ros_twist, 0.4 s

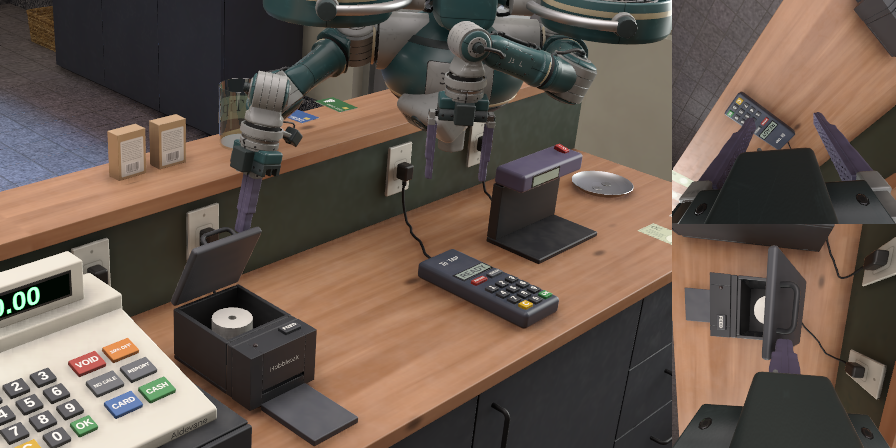R 446 -372 235, 15 -16 -98, -71 -71 1, 0. L 349 -17 310, 0 0 -100, 0 -100 0, 80. Camera 2033 -238 990, -91 1 -42, -1 100 5

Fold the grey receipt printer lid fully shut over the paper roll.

right_twist: {linear: {x: 0.102, y: 0.109, z: -0.118}, angular: {x: -0.36, y: -0.35, z: 0.01}}
right_gripper: {position: 0.000}
left_twist: {linear: {x: 0.000, y: 0.000, z: 0.000}, angular: {x: 0.00, y: 0.00, z: 0.00}}
left_gripper: {position: 0.080}
